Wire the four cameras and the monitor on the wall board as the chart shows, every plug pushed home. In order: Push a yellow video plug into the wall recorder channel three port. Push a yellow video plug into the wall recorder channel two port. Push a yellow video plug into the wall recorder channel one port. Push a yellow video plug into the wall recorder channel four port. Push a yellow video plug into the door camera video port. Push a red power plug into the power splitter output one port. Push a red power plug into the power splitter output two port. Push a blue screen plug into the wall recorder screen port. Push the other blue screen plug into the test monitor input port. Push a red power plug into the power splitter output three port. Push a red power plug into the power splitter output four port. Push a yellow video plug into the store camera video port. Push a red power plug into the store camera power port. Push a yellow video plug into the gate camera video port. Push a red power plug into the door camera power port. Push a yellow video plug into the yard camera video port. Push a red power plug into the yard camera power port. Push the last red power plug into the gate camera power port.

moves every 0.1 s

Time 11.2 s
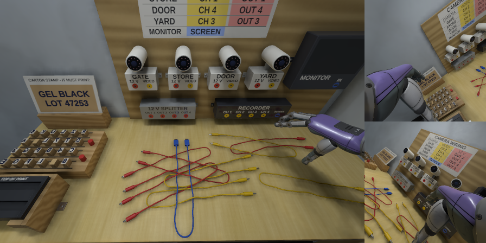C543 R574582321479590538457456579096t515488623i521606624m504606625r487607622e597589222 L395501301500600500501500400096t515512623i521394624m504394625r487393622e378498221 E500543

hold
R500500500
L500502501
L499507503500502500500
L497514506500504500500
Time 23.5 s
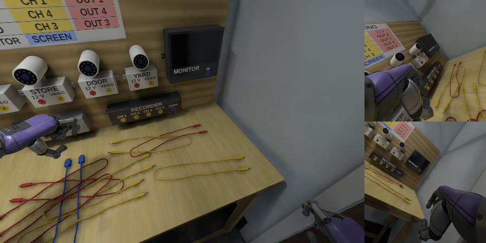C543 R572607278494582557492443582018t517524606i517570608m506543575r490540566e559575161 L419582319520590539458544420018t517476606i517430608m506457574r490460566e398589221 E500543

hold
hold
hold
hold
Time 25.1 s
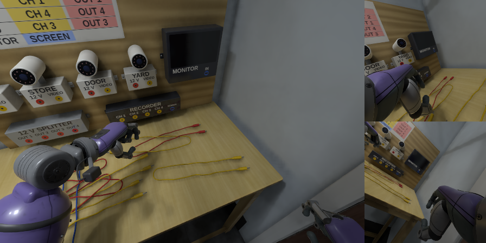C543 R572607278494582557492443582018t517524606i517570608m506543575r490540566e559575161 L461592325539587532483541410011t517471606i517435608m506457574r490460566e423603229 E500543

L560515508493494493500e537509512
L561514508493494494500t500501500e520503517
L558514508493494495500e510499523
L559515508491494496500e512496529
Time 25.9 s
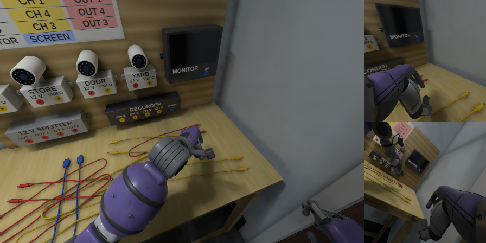C543 R572607278494582557492443582018t517524606i517570608m506543575r490540566e559575161 L517606333545588517505516401013t517473606i517434608m506457574r490460566e443601254 E500543

L559514508489495499500e538482536
L557514508490495499500e544483527
L552514506491495500500e538480526
L531516504494497500500e518483520
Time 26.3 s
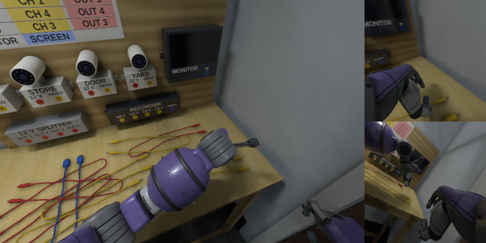C543 R572607278494582557492443582018t517524606i517570608m506543575r490540566e559575161 L538611335545589508512503401013t517473606i517434608m506457574r490460566e459593268 E500543

L513517503e502490512
L502512501499500499500e495496506
L500506500e495498505
Le497499503
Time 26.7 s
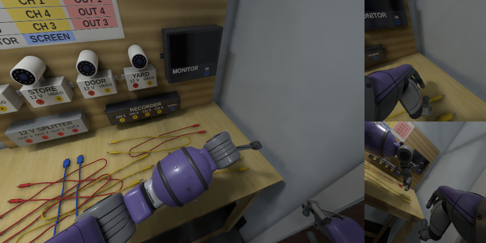C543 R572607278494582557492443582018t517524606i517570608m506543575r490540566e559575161 L542616336545589506513500401013t517473606i517434608m506457574r490460566e459590272 E500543

hold
hold
hold
L506510499e502497502
L511520499500499500500e504495504
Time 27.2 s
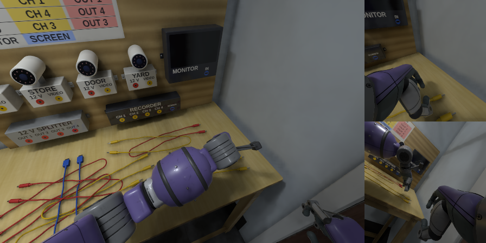C543 R572607278494582557492443582018t517524606i517570608m506543575r490540566e559575161 L543618336545589506513500401013t517473606i517434608m506457574r490460566e459589273 E500543

L512522500e506494506
L511520501e506494506
L509516501e505495505
L506513500e504496503
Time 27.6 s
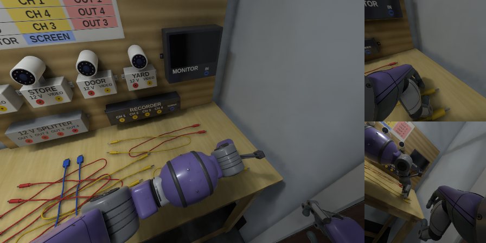C543 R572607278494582557492443582018t517524606i517570608m506543575r490540566e559575161 L547626336545589506514500401013t517473606i517434608m506457574r490460566e461587275 E500543

L503508500
hold
hold
hold
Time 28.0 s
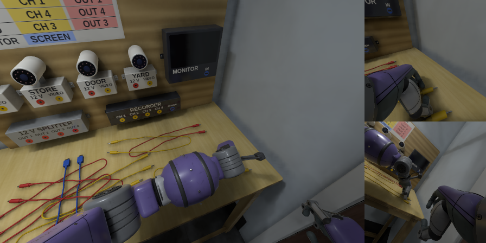C543 R572607278494582557492443582018t517524606i517570608m506543575r490540566e559575161 L549628336545589507514500401012t517472606i517434607m506457574r490460566e462586275 E500543

Lt500496501i500505501
hold
Lt500496500
Lt500497500i501505500
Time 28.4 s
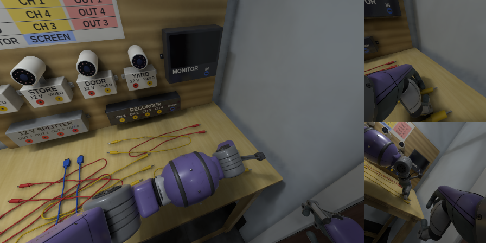C543 R572607278494582557492443582018t517524606i517570608m506543575r490540566e559575161 L549628337545589507514500401008t518470606i518437608m506457574r490460566e462586275 E500543

Li501505500
Lt500498500i501505500
Lt499497500i500505500
Li500505500
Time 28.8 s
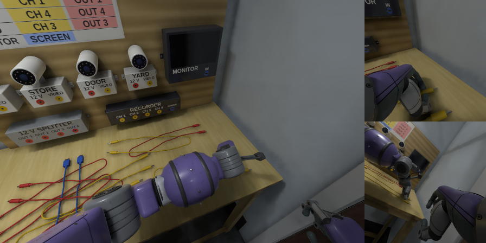C543 R572607278494582557492443582018t517524606i517570608m506543575r490540566e559575161 L549628337545589507514500401002t518467606i519443608m506457574r490460566e462586275 E500543

Lt500500499i500502499
Lt500495497i501505496m500500498r500500498
Lt501491495i502508494m500500497r500500497
Lt501490495i502509495m500500497
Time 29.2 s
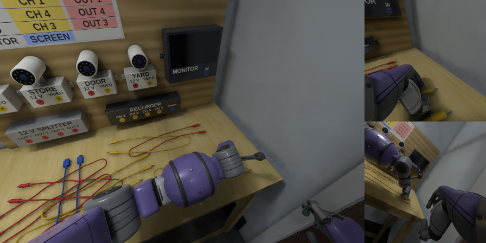C543 R572607278494582557492443582018t517524606i517570608m506543575r490540566e559575161 L549628336545589507514500401000t518466605i519444607m506457572r490460564e462586275 E500543

Lt501490496i502510496m500500497r500500497
Lm500500497r500500497
Li501510495m500500497
Lm500500497r500500497e499498503
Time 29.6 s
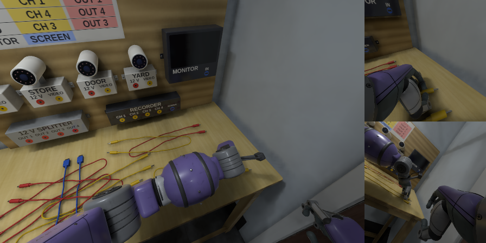C543 R572607278494582557492443582018t517524606i517570608m506543575r490540566e559575161 L549628336545589507514500401000t518465606i521444608m506457569r490460561e462586275 E500543

hold
Lm500500497r500499497
L499497500e498496505
L499488500e495490511
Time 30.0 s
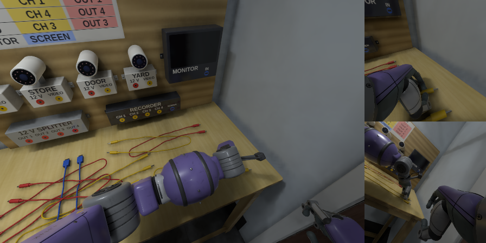C543 R572607278494582557492443582018t517524606i517570608m506543575r490540566e559575161 L549628336545589506514500401000t518465606i520444608m506457565r490459557e461585277 E500543

L500480501t501492496i501508495m500499498r500499499e494486515
L500476500t501495498i500505497r500499499e495483516
L500481500t501496498i500504498m500499498e496486513
L500491500m500499499r500499499
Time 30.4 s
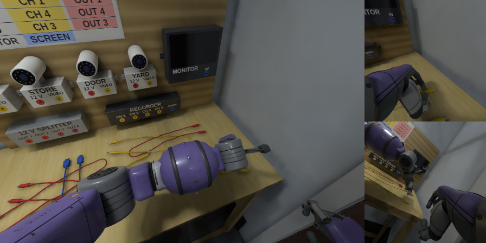C543 R572607278494582557492443582018t517524606i517570608m506543575r490540566e559575161 L549619336545589507514500401001t518466606i519444608m506455563r490458556e459579283 E500543

hold
Lt500496498
hold
L498495501499499500500
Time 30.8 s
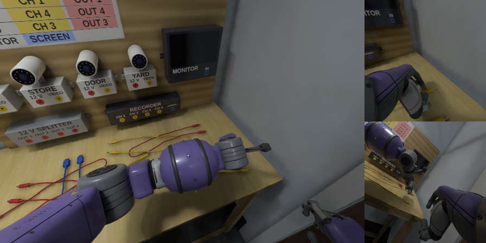C543 R572607278494582557492443582018t517524606i517570608m506543575r490540566e559575161 L549619336545589507514500401001t518466606i519444608m506455563r490457556e459578283 E500543

L495485503498498499500
L486480509495493496500
L472484518489486493500
L460489525485480491500e481497504
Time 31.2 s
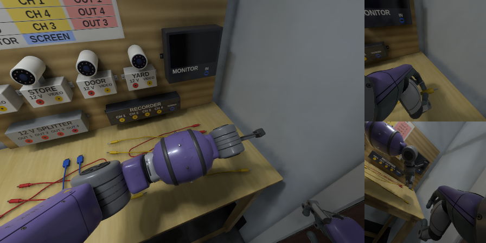C543 R572607278494582557492443582018t517524606i517570608m506543575r490540566e559575161 L542612340550587504525490404001t518465606i519444608m506455563r490457556e455577285 E500543

L457490527484479490500e480496504
L456490527483478489500e481496504
L456490526483478489500e484496503
L457491524485478489500e485496502
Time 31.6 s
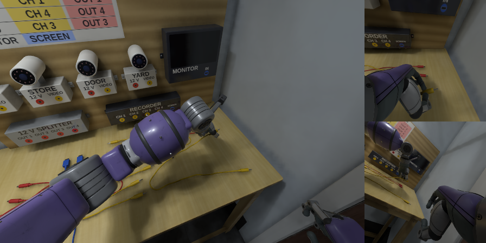C543 R572607278494582557492443582018t517524606i517570608m506543575r490540566e559575161 L526608350561579502548465419001t518465606i519444608m506455563r490457556e447576286 E500543

L458492522485478488500
L458493519486479487500t501495498i501506497
L459494516488479486500t501496498
L460495513489478485500i500505497
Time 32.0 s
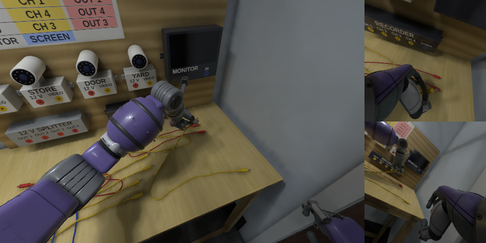C543 R572607278494582557492443582018t517524606i517570608m506543575r490540566e559575161 L505603360576565510560436452001t518466606i520444608m506455563r490457556e440576285 E500543

L462496510490478484500
L463496506491478482500t501494497i501506496
L465498502493478482500t500496498i501504497e478513484
L466499500494478481500
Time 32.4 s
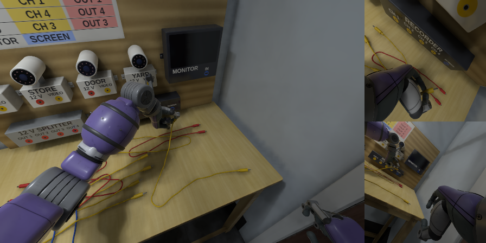C543 R572607278494582557492443582018t517524606i517570608m506543575r490540566e559575161 L489601364584546529552417481001t518466606i519444608m506455563r490457556e431580280 E500543

L469499497496479481500i500504498
L470500495497479481500
L471501495497479481500
L471503496497479481500
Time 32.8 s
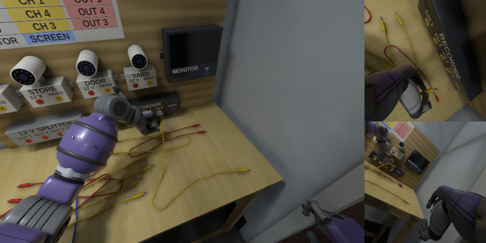C543 R572607278494582557492443582018t517524606i517570608m506543575r490540566e559575161 L475600363580523555528404500001t518465606i519444608m506455563r490457556e425589268 E500543

L472505499497480482500
L476512505497484486500
L483522513498491492500
L489525518
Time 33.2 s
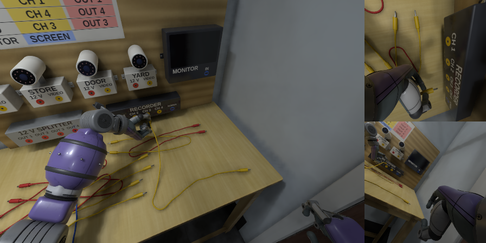C543 R572607278494582557492443582018t517524606i517570608m506543575r490540566e559575161 L465605366569510572507401508001t518465606i519444608m506455563r490457556e425593262 E500543

L493518517500499500500t500495498i501506497
L496511512t501494497i502507496
L498505506t501493497i502508496
Lt501496499i501505498
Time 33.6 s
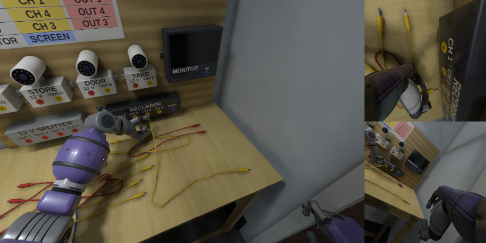C543 R572607278494582557492443582018t517524606i517570608m506543575r490540566e559575161 L462611371569510572506401508001t518465606i520444608m506455563r490457556e427592265 E500543

hold
hold
hold
L499499504500499500500t501494497i501506496
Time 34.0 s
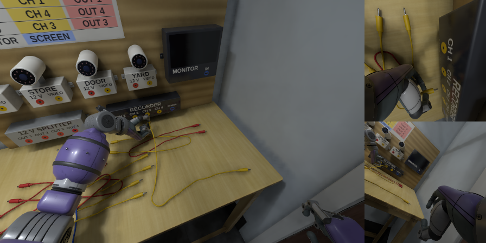C543 R572607278494582557492443582018t517524606i517570608m506543575r490540566e559575161 L462611371569510572506401508002t518466606i519444608m506455563r490457556e427592265 E500543

L498497508499499499500
L498497509499499499500t501492496i501507496
L498499508t501493497
L498500507
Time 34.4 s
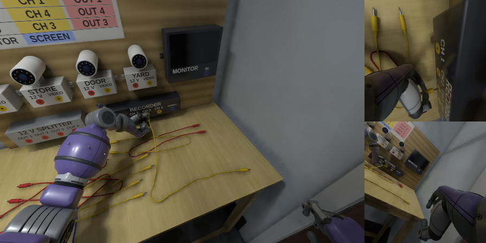C543 R572607278494582557492443582018t517524606i517570608m506543575r490540566e559575161 L461610374568510573505401509001t518466606i519444608m506455563r490457556e428590268 E500543

L498499506
hold
hold
Lt501491496i501509496
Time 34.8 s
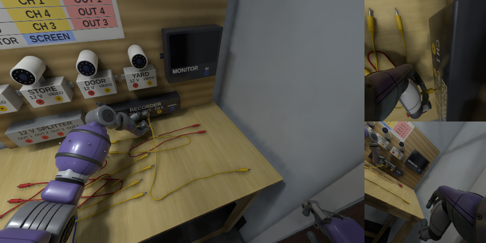C543 R572607278494582557492443582018t517524606i517570608m506543575r490540566e559575161 L461610376568510573505401509001t518466606i519444608m506455563r490457556e428589269 E500543

Lt501490495i502510494
L500500501t502487493i503513492
Lt502483491i503516490
L500501502t503481489i504518488
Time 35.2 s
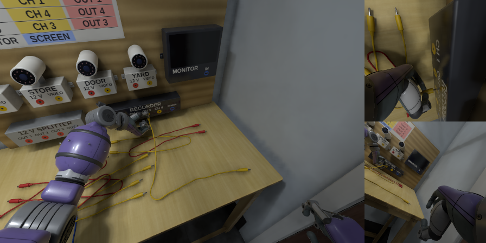C543 R572607278494582557492443582018t517524606i517570608m506543575r490540566e559575161 L461610376568510573505401509001t518465606i519444608m506455563r490457556e428589269 E500543

L499501503
L499500504
L498500505
L498500505t503483490i504516489
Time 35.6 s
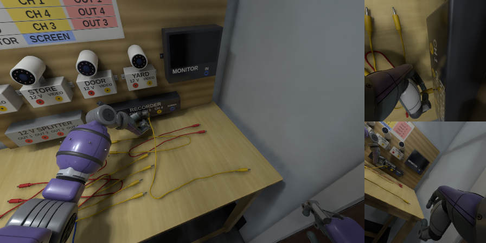C543 R572607278494582557492443582018t517524606i517570608m506543575r490540566e559575161 L461610377568510573505401509000t518465606i519445608m506455563r490457556e428588270 E500543

L497500506t503482489i504518487
L497499507
L497498507
L497498507
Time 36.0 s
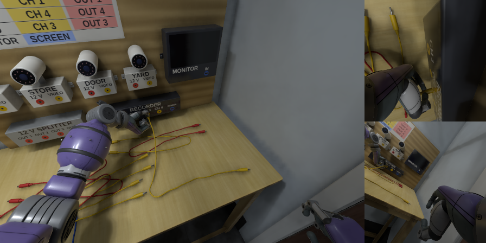C543 R572607278494582557492443582018t517524606i517570608m506543575r490540566e559575161 L460610379568510573505401509000t517465606i519444608m506455563r490457556e429587272 E500543

hold
hold
L497498505
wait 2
L499499503t502491495i502510494
L500500501t501500500i500501500
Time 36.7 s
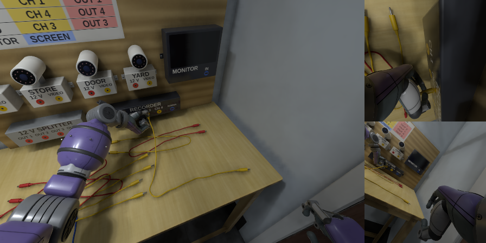C543 R572607278494582557492443582018t517524606i517570608m506543575r490540566e559575161 L460610379568510573505401509000t517465606i519444608m506455563r490457556e429587272 E500543

L500500500t500501500i500499500
L499499499t500502500i500498500
L496498493t500502500i500498500
L492497485t500503500i500498500
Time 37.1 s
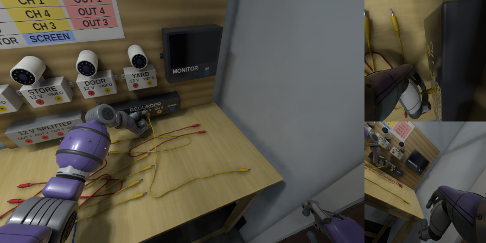C543 R572607278494582557492443582018t517524606i517570608m506543575r490540566e559575161 L459610377567510573505401509004t517467606i518442609m506455563r490457556e428588270 E500543

L491493476t500508501i499490499m500501504r500502504e484509479
L492488468t500506501i499491499m500502507r500501505e480510474
L492484461500504500500t500503500i499494499m500502507r500501505
L489482458501509502500m500500507r500501506
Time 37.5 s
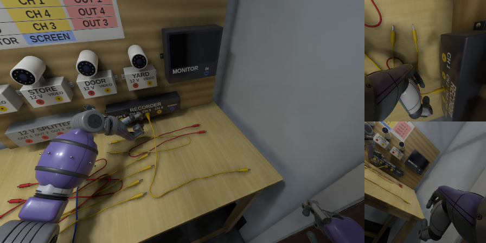C543 R572607278494582557492443582018t517524606i517570608m506543575r490540566e559575161 L456605364569510572506401509014t517473607i517433608m506457569r490458560e420592259 E500543

L479487460502517504500r500501505
L469494466502525506500m500500503r500501504
L465498470503529508500m500500502
L467499474504529509500
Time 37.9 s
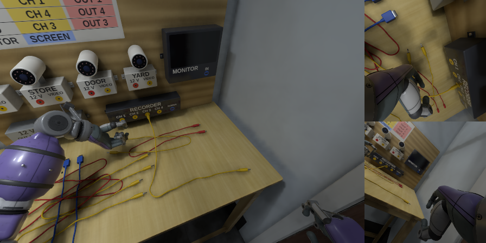C543 R572607278494582557492443582018t517524606i517570608m506543575r490540566e559575161 L445601347587516547517401502013t517473606i517433608m506457573r490460565e406588252 E500543

L474500477506527512500
L481501481508525515500
L492502486510522518500
L500503490513518520500
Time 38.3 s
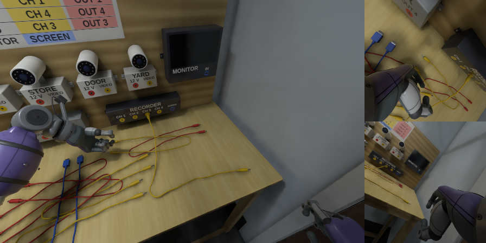C543 R572607278494582557492443582018t517524606i517570608m506543575r490540566e559575161 L437602338593533516535408481013t517473606i517433608m506456574r490460566e398582252 E500543

L508504493515515520500
L513504495516513521500
L515504496517512522500
L516505496517511522500
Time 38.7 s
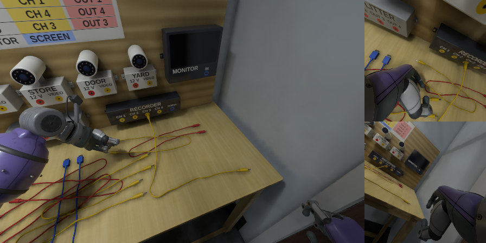C543 R572607278494582557492443582018t517524606i517570608m506543575r490540566e559575161 L442605335580559508555432452013t517473606i517433608m506456574r490460566e396581249 E500543

L516505496516511521500
L516505496517512521500
L515505496517512521500
L515506495517511521500
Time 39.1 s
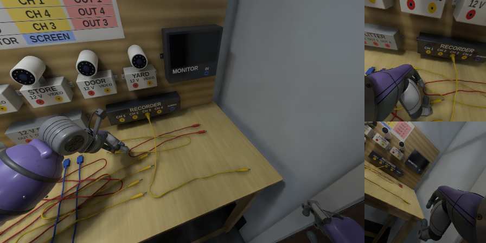C543 R572607278494582557492443582018t517524606i517570608m506543575r490540566e559575161 L448608333559580513561467429013t517473606i517433608m506456574r490460566e396582246 E500543

L516506495516511520500
L514507495514510518500
L509512497510506511500
L504517499505502505500
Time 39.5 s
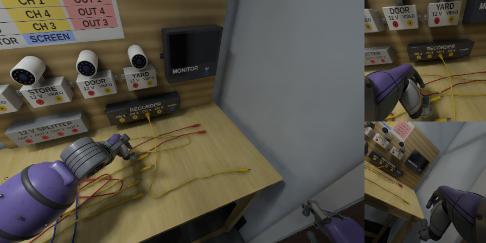C543 R572607278494582557492443582018t517524606i517570608m506543575r490540566e559575161 L453612332540589524555498417013t517473606i517433608m506456574r490460566e398585244 E500543

L501513500501501502500
L500506500
hold
hold
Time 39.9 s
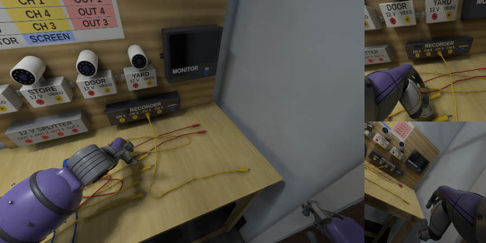C543 R572607278494582557492443582018t517524606i517570608m506543575r490540566e559575161 L453616332538589524554500416013t517473606i517433608m506456574r490460566e399586243 E500543

hold
L504510503500499500500
L509520506501497500500
L510522507e514510502
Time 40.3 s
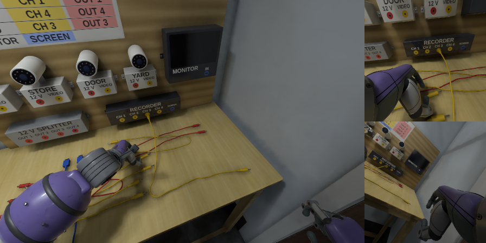C543 R572607278494582557492443582018t517524606i517570608m506543575r490540566e559575161 L456622334538589526556500417013t517473606i517433608m506456574r490460566e402589243 E500543

L508520506500498500500e511507503
L506516504
L505512503
L504507502
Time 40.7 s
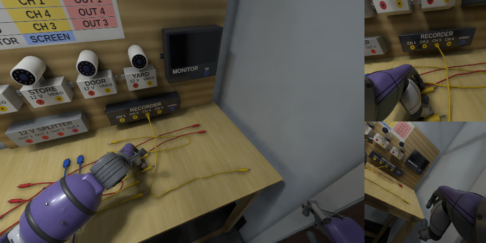C543 R572607278494582557492443582018t517524606i517570608m506543575r490540566e559575161 L458628336537589526558500418013t517472606i517433607m506456574r490460566e406591244 E500543

hold
Li500500501
hold
hold
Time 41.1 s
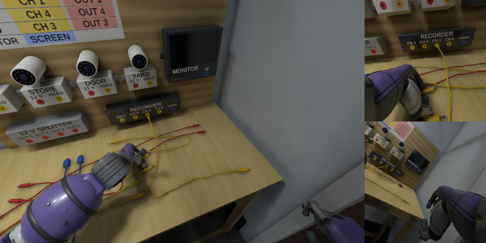C543 R572607278494582557492443582018t517524606i517570608m506543575r490540566e559575161 L458628336537589527558501418013t517472606i517434607m506456574r490460566e406591244 E500543

Lt501498500i500501501
Lt500495500i500504501
hold
L502503499i500504501
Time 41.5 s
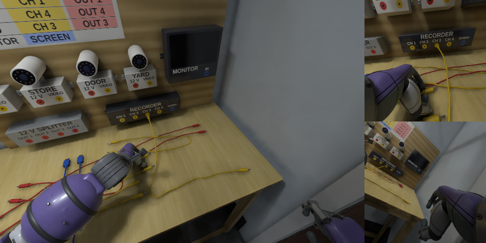C543 R572607278494582557492443582018t517524606i517570608m506543575r490540566e559575161 L458628336537589527558501418007t517468606i518436607m506456574r490460566e406591244 E500543

Li500499500
Lt501499500
Lt501498500
L501503499t500498500
Lt500497500i500499501
